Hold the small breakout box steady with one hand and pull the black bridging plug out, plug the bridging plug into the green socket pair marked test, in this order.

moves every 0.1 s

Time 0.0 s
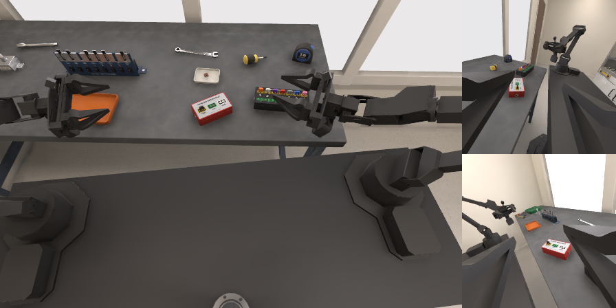C561 R528608349409510539540504592066 L429607341598508520520505402066

R499493501501500502493 L500495501501500499495
R496494503505499499500 L503497503501500501500
R492496507511496495492 L508500506500499503495
R486499513519493489500 L515503510498498507500
R480499519528490484492 L522505514497498510495
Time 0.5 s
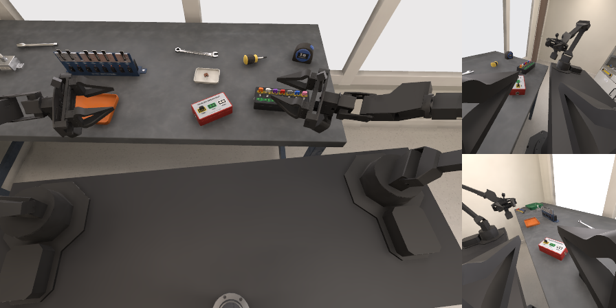C561 R526610350408513537536493593052 L431609342597512521521504402056

R476501522533487481500 L526506518496497513500
R474503523537484479493 L528507520496497514495
R474505524538483479500 L529507521496496515500
R474505524539481480493 L529509521496496515495
R473506524538480481500 L529509521496496515500
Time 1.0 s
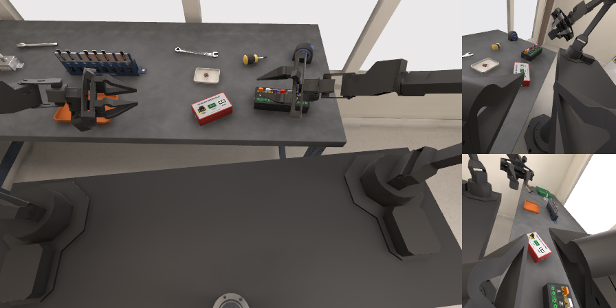C561 R516615359407528524503440580030 L442615349591535523525499403041

R473506524538478483492 L530510521496496514496
R473506525538477484500 L529509521496496514500
R474506525538476485493 L528509521497496514495
R475507525537475486500 L527509521497496515500
R476508524537474487494 L527509521498496515495
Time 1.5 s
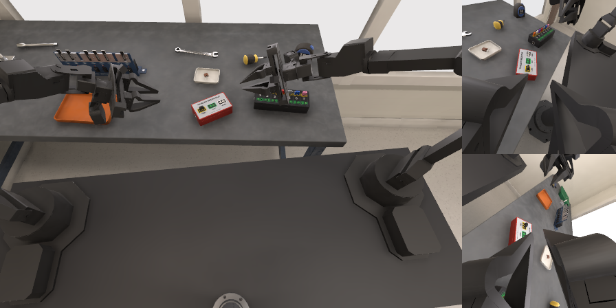C561 R507622368410541511465414536007 L452622356579556524532495406027

R477508524536472489500 L528509520498496514500
R477508524536471490493 L528509520498496514495
R476509524535470491500 L528510520498496514500
R476510524535470492500 L528510520499497514500
R476511523534469493500 L528511520499497514500
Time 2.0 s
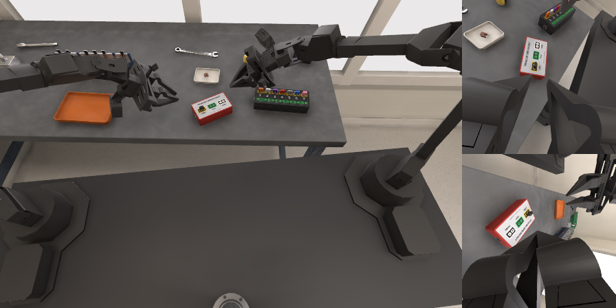C561 R499628375415552498449416482000 L461629362566571524540495408022

R477511523534468495500 L527511519499497514500
R479511522532468496500 L525511518499497514500
R480511521529470497500 L523510517500497513500
R483508518524474498500 L520508515500497511500
R486503515518480500500 L517504512501498508500
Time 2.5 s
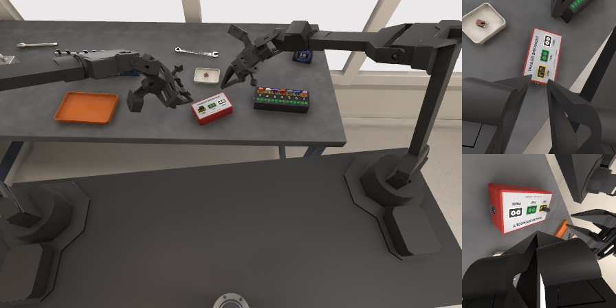C561 R491638382424563485465440428000 L470638369547585523546499411022

R490498511513486501500 L513499509501499505500
hold
hold
hold
hold
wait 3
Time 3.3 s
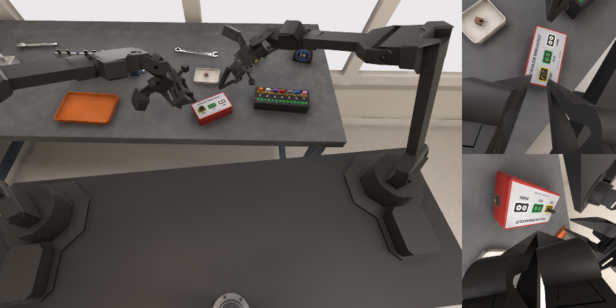C561 R489639383425564482471445422000 L471640370543587523547501412022

R494500502502501502500 L510492503502500497500
R491510499502503502500 L514496502502499496500
R489518498503504502500 L516503500
R490521496503504501500 L515508497501499497500
R492517497 L511512496
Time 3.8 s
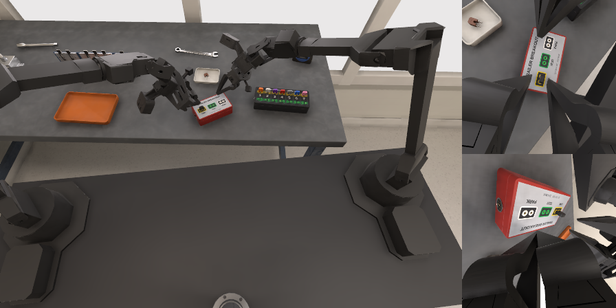C561 R487646383425564487469447421000 L475643370544586524548500412022

R495513499 L508514497
R498511498501501500500 L506513498
R500511496500500499500 L505510499
R502515491500498497500 L504507499
R505524486500496495500 L503504499
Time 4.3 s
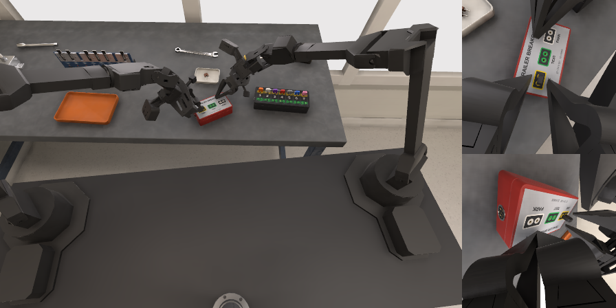C561 R486650383424564488468447422000 L476649369544587524548500412022

R508533484499494492500
R510540480499494491500 L503498499
R511541479498494490500 L503496499
hold
hold
L504492502502501497492
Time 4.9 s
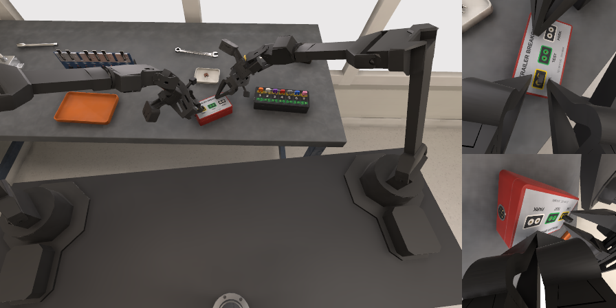C561 R486650383424564488468448421000 L476650369544587524548500412022

L506489504503501496478
hold
R511541479
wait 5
L506478506504500495500
L507467507505499493500
L508462508506499492500
L508458508507499492500
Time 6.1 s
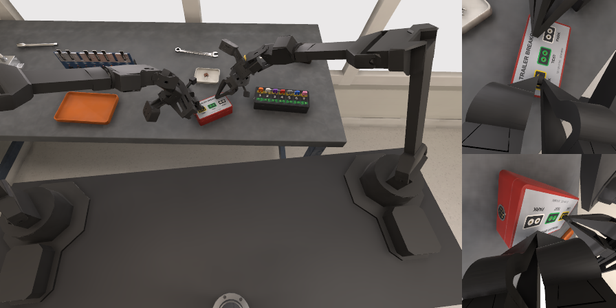C561 R486650383424564488468448421000 L476650369545586524547500412004

L509457508507499491500
L509456508
hold
L509460508507499492500
hold
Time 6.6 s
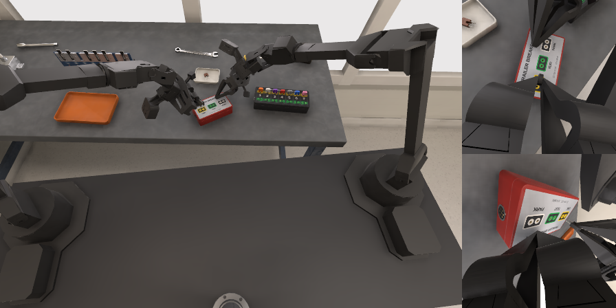C561 R486650383424564488468448421000 L476645370548584526548500412004

hold
hold
L512485506502500497500
L519491508501500498500
L525496509500501500500
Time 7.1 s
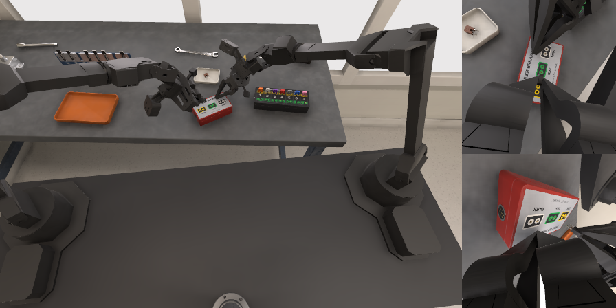C561 R486650383424564488468448421000 L478643371549583527548501412004

L526500508499501501500
L522497507
L516494506500501499500
L511492505501501499500
hold
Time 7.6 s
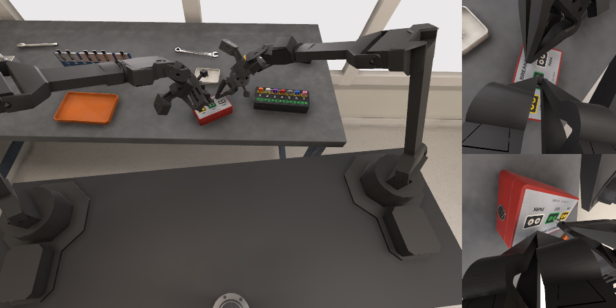C561 R486650383424564488468448421000 L484647373546585524547499412004

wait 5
L504491502
L502494502501499499500
L501496502
L501499501500499500500
hold
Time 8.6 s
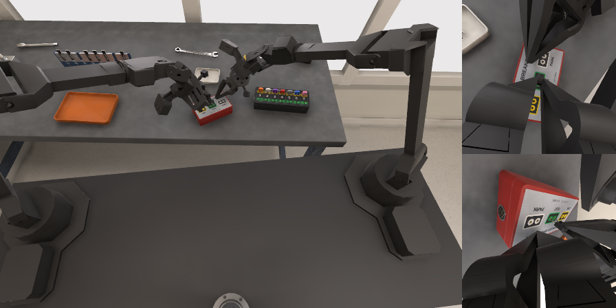C561 R486650383424564488468448421000 L484647373545586524548500412004

hold
hold
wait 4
L500503498499501501500
L497511495498502503500
L496517495497502504500
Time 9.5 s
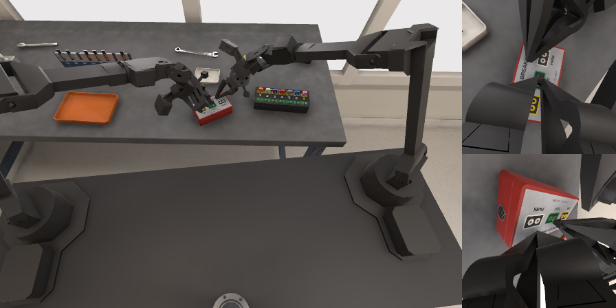C561 R486650383424564488468448421000 L484648373545586524547500412004

L495521494
L495524494496501505500
L495524494
L494521494
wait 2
L497506498499501501500
L500494501501500499512
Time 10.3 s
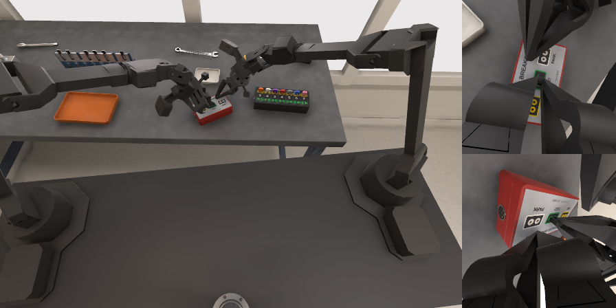C561 R486650383424564489468448421000 L484650373545586523547499412004

L501491502501500498500
L501489502502500498500
hold
R510538481498494491500 L502486503
R507522489499497494500 L503477504503500497500
R503504498501499498500 L504466506504499495500
R499488502502500501500 L504456506
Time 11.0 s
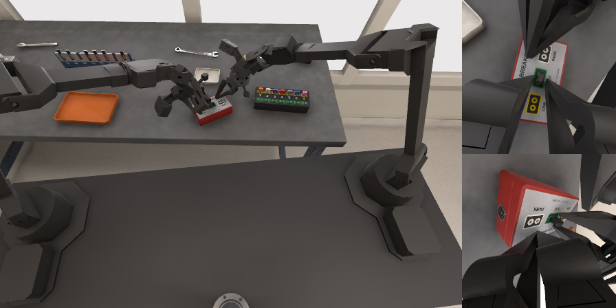C561 R486650383424564489468448421000 L483650373544587522547499412016

R498474504503501503500 L502446506504499494519
R505464505502501503500 L494443501504499496500
R514455505502501503536 L485443497503499497540
R526446507 L478444493503500497531
R536445509502501503540 L474449490
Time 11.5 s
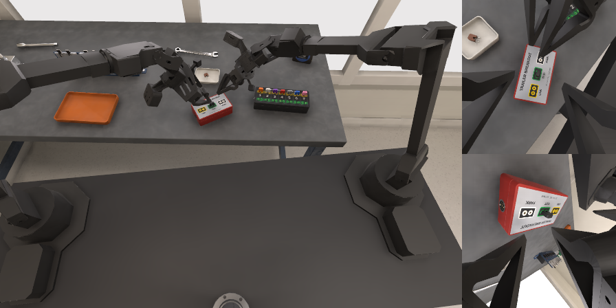C561 R491642383424564488468448421051 L479635371545586523547499412066

R536451509502501503530 L476458491
R530459508502500503500 L481467493
R519470504 L488475495
L493481498
hold
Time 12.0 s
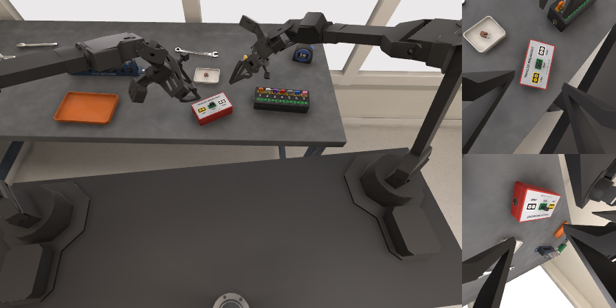C561 R500634385424564488468447421066 L474629368545586523547499412066

hold
hold
hold
hold
hold
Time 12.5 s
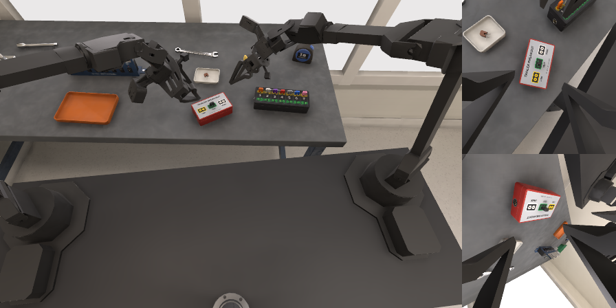C561 R500634385424564488468447421066 L473629368545586523547499412066

hold
hold
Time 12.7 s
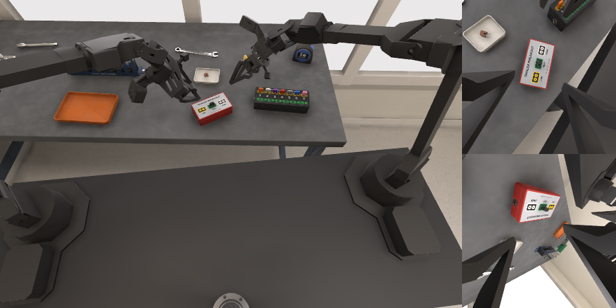C561 R500634385424564488468447421066 L473629368545586523547499412066

hold
hold
hold
hold
hold
hold
hold
hold
hold
hold
hold
hold
hold
hold
hold
hold
hold
hold
hold
hold
hold
hold
hold
hold
hold
hold
hold
hold
hold
L499484502
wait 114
done
